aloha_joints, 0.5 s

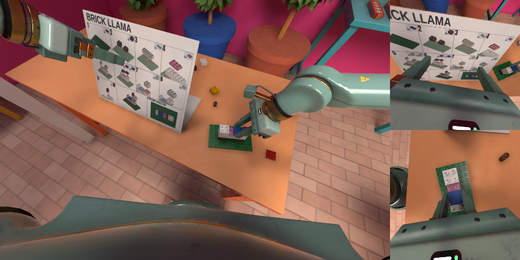R joints 114 52 -112 129 -106 59 -31, 426 -121 67, 1 42 -91, 100 -1 0, 31. L joints 59 66 -15 131 -131 98 -10, 519 273 252, 61 -35 -71, -50 -86 0, 110. Torso joints 180. Base. Camera 205 6 452, 47 4 -88, 9 -100 0
[1.032, 1.158, -0.269, 2.285, -2.290, 1.719, -0.172, 1.00, 1.996, 0.913, -1.956, 2.254, -1.842, 1.030, -0.548, 0.28, 0.180, 0.000, 0.000, 0.000]

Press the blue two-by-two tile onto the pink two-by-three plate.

[1.032, 1.157, -0.270, 2.285, -2.291, 1.719, -0.172, 1.00, 1.994, 0.912, -1.957, 2.242, -1.833, 1.034, -0.566, 0.00, 0.180, 0.000, 0.000, 0.000]
